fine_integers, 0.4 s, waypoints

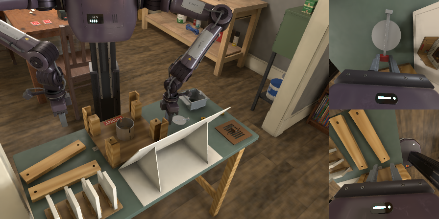R 394 -200 176, -4 5 -100, -99 -14 3, 35. L 335 257 47, 2 -2 -100, 100 0 2, 25. Base. Camera 1190 -80 846, -73 27 -62, 28 96 8
39382,-19953,17606,-23692,20493,956,3509,33473,25724,4708,21975,21993,-36,2491,0,0,0

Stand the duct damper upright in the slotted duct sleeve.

40367,-9569,21976,-16084,26383,4223,3509,33819,22019,15182,23039,15482,-542,1494,-2,-6,3
